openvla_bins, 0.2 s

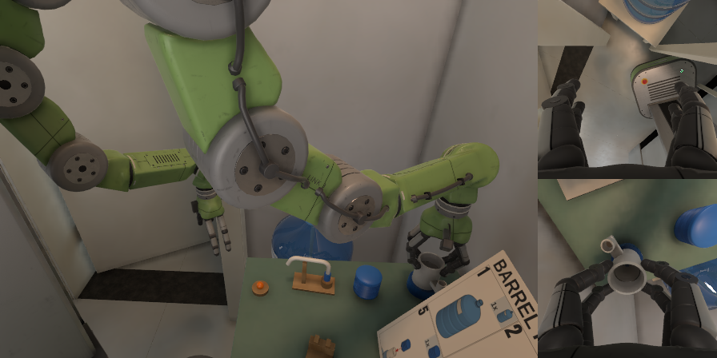R 363 186 711, 2 84 54, -92 -20 35, 37, tips 19 -26 146, 18 26 146, -18 25 146, -18 -26 146. L -169 167 968, 2 84 54, 47 47 -75, 126, tips 18 74 147, 18 -74 147, -18 -74 147, -18 74 147. Base. Camera 636, -1 -84 -54

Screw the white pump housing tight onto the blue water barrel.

125 121 128 128 119 123 41 128 131 127 128 124 125 128 124 126 128 132 126 128 128 128 128 128 128 255 128 128 128 128 128 128 128 128 128 128 128 128 128 128 128
